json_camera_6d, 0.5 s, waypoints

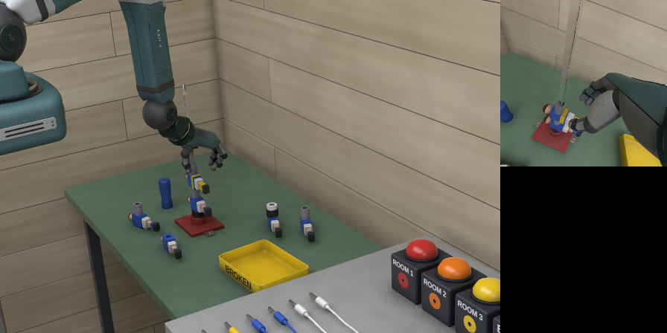R -119 -2 2008, -9 73 68, 91 -22 36, 44, tips 15 17 124, 21 76 126, 4 76 125. Base. Camera 1600, -8 -93 -37
{"arm": {"position": [-0.119, -0.002, 2.008], "rotation": [-0.406, -0.653, 0.640, 0.909, -0.216, 0.356], "gripper": 0.044, "thumb": [0.015, 0.017, 0.124], "index": [0.021, 0.076, 0.126], "middle": [0.004, 0.076, 0.125]}, "base": [0.000, 0.000, 0.000]}

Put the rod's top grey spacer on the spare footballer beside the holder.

{"arm": {"position": [-0.138, -0.004, 2.044], "rotation": [-0.460, -0.637, 0.619, 0.881, -0.237, 0.410], "gripper": 0.045, "thumb": [0.015, 0.016, 0.124], "index": [0.021, 0.076, 0.125], "middle": [0.004, 0.077, 0.125]}, "base": [0.000, 0.000, 0.000]}
